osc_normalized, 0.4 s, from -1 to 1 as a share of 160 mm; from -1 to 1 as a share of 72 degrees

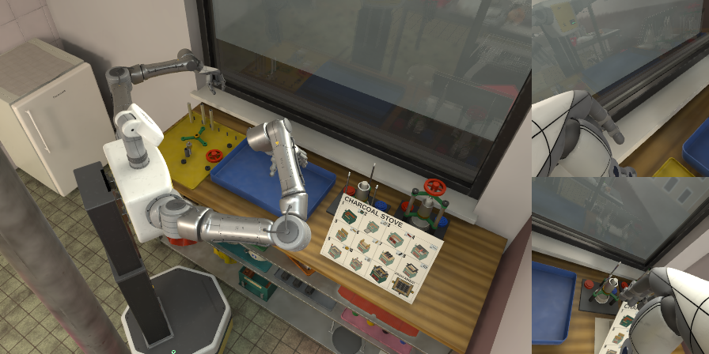R 533 -176 1255, 0 0 -100, 100 0 0, 104, tips 9 -10 133, 25 112 135, 6 113 135, -11 113 131. L 589 613 1067, 5 -34 -94, -99 -15 0, 19, tips 15 -26 134, 17 -76 136, 7 -47 80, -11 -43 71. Base. Camera -39 -1124 2407, 31 60 -74, 88 -47 -1

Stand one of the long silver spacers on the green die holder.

[-0.002, 0.009, 0.002, -0.003, 0.000, 0.000, -1.00, 0.000, 0.000, 0.000, 0.000, 0.000, 0.000, 0.000, 0.000, 0.000, 0.000, 0.000, 0.000, -0.002, 0.008, -0.003, -0.003, 0.000, 0.000, 0.62, 0.000, 0.000, 0.000, 0.000, 0.000, 0.000, 0.000, 0.000, 0.000, 0.000, 0.000, 0.000, -0.172, 0.489, 0.091]
